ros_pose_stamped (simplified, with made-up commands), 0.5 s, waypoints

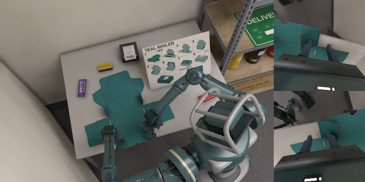R 337 154 847, -1 -1 -100, 32 95 -2, 51. L 414 382 847, 1 3 -100, 34 94 3, 50. Base. Camera -62 430 2324, 40 -21 -89, -60 -80 -8
right_pose: {position: {x: 0.3365, y: 0.1545, z: 0.8469}, orientation: {x: -0.164, y: -0.986, z: 0.007, w: 0.006}}
right_gripper: {position: 0.0506}
left_pose: {position: {x: 0.4142, y: 0.3820, z: 0.8471}, orientation: {x: 0.171, y: 0.985, z: 0.015, w: 0.005}}
left_gripper: {position: 0.0497}
base: {forward: 0.0000, left: 0.0000, turn_left: 0.000}

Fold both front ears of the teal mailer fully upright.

right_pose: {position: {x: 0.3406, y: 0.1672, z: 0.8196}, orientation: {x: -0.164, y: -0.986, z: 0.006, w: 0.005}}
left_pose: {position: {x: 0.4099, y: 0.3698, z: 0.8187}, orientation: {x: 0.171, y: 0.985, z: 0.011, w: 0.007}}
base: {forward: -0.0001, left: 0.0000, turn_left: 0.000}
